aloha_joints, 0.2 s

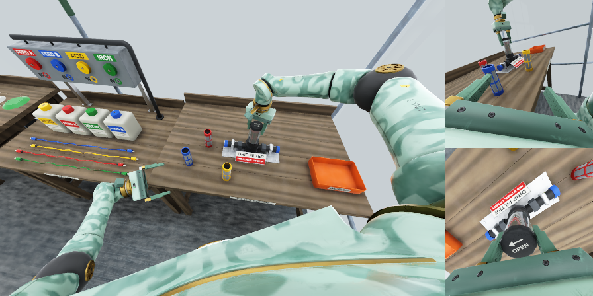R joints 89 42 -110 75 -110 80 -122, 530 -306 163, 0 0 -100, 73 68 0, 57. L joints 24 14 -7 47 138 -110 77, 441 136 84, 5 -100 -7, -90 -2 -44, 110. Torso joints 429. Base. Camera 110 -21 658, 58 -17 -80, -28 -96 0
[0.422, 0.241, -0.114, 0.816, 2.400, -1.922, 1.345, 1.00, 1.556, 0.726, -1.914, 1.315, -1.926, 1.394, -2.128, 0.52, 0.429, 0.000, 0.000, 0.000]

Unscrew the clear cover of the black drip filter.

[0.422, 0.241, -0.113, 0.815, 2.401, -1.923, 1.344, 1.00, 1.535, 0.734, -1.875, 1.320, -1.954, 1.409, -1.728, 0.66, 0.429, 0.000, 0.000, 0.000]
